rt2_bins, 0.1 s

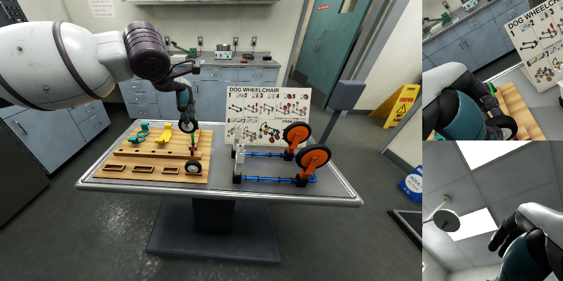R 599 -556 308, 57 81 13, 0 -16 99, 50, tips 22 23 153, 30 93 155, 6 93 155. L 752 116 255, 4 -9 -99, -100 1 -4, 12, tips 22 -43 152, 34 -74 154, 10 -75 154. Base. Head 3 36. Camera 262 5 511, 81 4 -59, 5 -100 0

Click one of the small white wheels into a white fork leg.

0 128 128 128 128 128 128 146 128 128 128 128 128 128 128 128 128 136 112 132 128 128 128 255 128 128 128 128 128 128 128 128 128 128 128 128 128 128
